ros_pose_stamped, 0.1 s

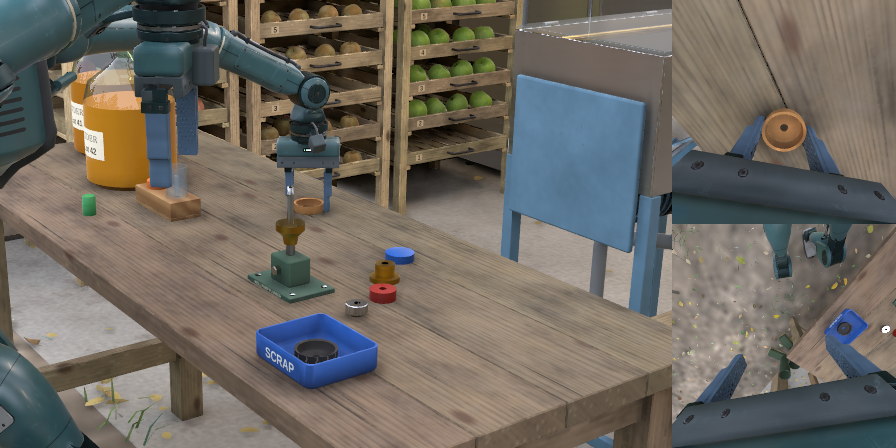R 353 -184 327, 1 0 -100, 0 100 0, 110. L 394 673 14, 1 -1 -100, -100 -6 -1, 53. Base. Camera 606 -1254 622, -8 95 -32, 100 9 1
right_pose: {position: {x: 0.3532, y: -0.1840, z: 0.3274}, orientation: {x: 0.001, y: 1.000, z: 0.002, w: 0.003}}
right_gripper: {position: 0.1100}
left_pose: {position: {x: 0.3940, y: 0.6734, z: 0.0138}, orientation: {x: -0.729, y: 0.684, z: -0.005, w: 0.001}}
left_gripper: {position: 0.0525}
base: {forward: 0.0000, left: 0.0000, turn_left: 0.000}

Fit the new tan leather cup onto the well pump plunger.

left_pose: {position: {x: 0.3940, y: 0.6734, z: 0.0193}, orientation: {x: -0.729, y: 0.684, z: -0.005, w: 0.000}}
left_gripper: {position: 0.0499}
base: {forward: -0.0002, left: -0.0001, turn_left: 0.000}
